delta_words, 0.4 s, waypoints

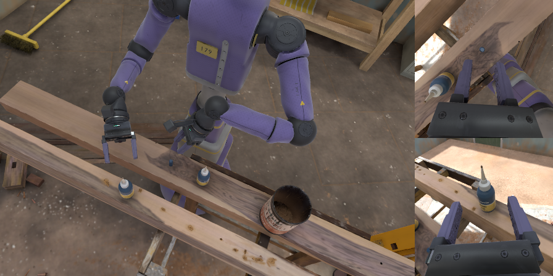R -147 736 358, 22 21 -95, -97 0 -23, 62. L 11 754 416, -48 86 -15, -29 1 96, 30. Camera 1760, 10 86 50, 99 -12 0

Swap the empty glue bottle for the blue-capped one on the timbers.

R left 1 up 5 away 2 tipaway 0 L right 0 tipaway 0
